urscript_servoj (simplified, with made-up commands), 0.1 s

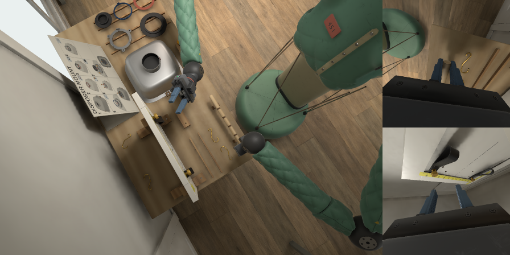R joints 52 55 -85 120 -89 -50 88, 709 -121 338, 69 54 48, -6 71 -71, 46. L joints 45 49 -78 126 53 -89 -15, 519 150 64, 1 0 -100, 100 0 1, 18. Torso joints 783. Base. Camera 769 112 1261, -7 -14 -99, -86 51 -1
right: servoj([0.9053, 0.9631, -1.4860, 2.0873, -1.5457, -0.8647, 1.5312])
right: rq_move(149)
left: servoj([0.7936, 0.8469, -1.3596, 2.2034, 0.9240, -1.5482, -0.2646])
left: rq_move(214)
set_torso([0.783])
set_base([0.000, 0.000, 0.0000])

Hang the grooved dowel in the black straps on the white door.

left: servoj([0.8016, 0.8939, -1.3482, 2.2407, 0.8616, -1.5217, -0.2702])
left: rq_move(255)
set_base([0.000, 0.000, 0.0002])
